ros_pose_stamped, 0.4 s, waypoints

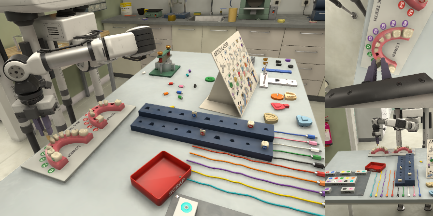R 309 -365 107, 1 1 -100, 87 49 1, 13. Base. Camera 904 -759 531, -34 79 -52, 93 37 -5
pose: {position: {x: 0.3092, y: -0.3648, z: 0.1068}, orientation: {x: 0.505, y: 0.863, z: 0.006, w: 0.005}}
gripper: {position: 0.0127}
base: {forward: 0.0000, left: 0.0000, turn_left: 0.000}

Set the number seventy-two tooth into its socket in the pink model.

pose: {position: {x: 0.3045, y: -0.3662, z: 0.1034}, orientation: {x: 0.478, y: 0.878, z: 0.006, w: 0.005}}
gripper: {position: 0.0000}
base: {forward: -0.0001, left: 0.0000, turn_left: 0.000}
